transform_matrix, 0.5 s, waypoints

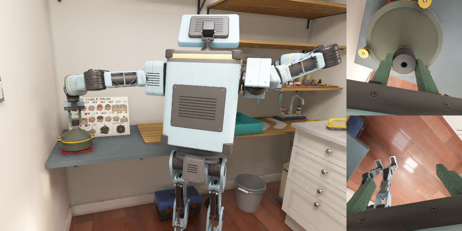R 326 -348 1117, 0 0 -100, 0 -100 0, 110. L -92 761 981, 0 0 -100, 72 -69 0, 40. Base. Camera -1109 -191 1359, 92 30 -25, 31 -95 3
right matrix: 1.000 0.000 0.000 0.326 0.000 -1.000 -0.001 -0.348 0.000 0.001 -1.000 1.117; gripper: 0.110
left matrix: 0.692 0.722 -0.002 -0.092 0.722 -0.692 0.001 0.761 -0.001 -0.002 -1.000 0.981; gripper: 0.040
base: 0.000 0.000 0.000

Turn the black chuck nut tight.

right matrix: 1.000 0.000 -0.001 0.326 0.000 -1.000 -0.001 -0.348 -0.001 0.001 -1.000 1.117
left matrix: 0.953 -0.304 0.003 -0.093 -0.304 -0.953 0.002 0.760 0.002 -0.002 -1.000 0.981; gripper: 0.027
